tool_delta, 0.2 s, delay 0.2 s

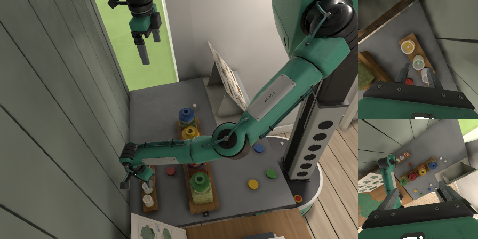R -146 449 691, 0 100 0, 23 0 97, 110. L -269 954 496, 0 100 0, -85 0 53, 48. Base. Camera 1062, -10 75 65, 99 13 0

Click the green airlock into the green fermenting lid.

R500500500 L501501532500500500500 B500500500
